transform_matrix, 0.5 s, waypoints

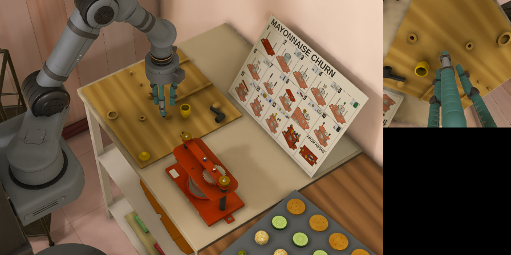R 504 98 882, -1 0 -100, -99 14 0, 42. Base. Camera -110 -977 2265, 35 53 -77, 83 -55 0
matrix: -0.144 -0.990 -0.005 0.504 -0.990 0.144 -0.003 0.098 0.004 0.005 -1.000 0.882; gripper: 0.042
base: 0.000 0.000 0.000

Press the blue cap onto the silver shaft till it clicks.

matrix: -0.143 -0.990 0.000 0.504 -0.990 0.143 0.002 0.099 -0.002 0.000 -1.000 0.874
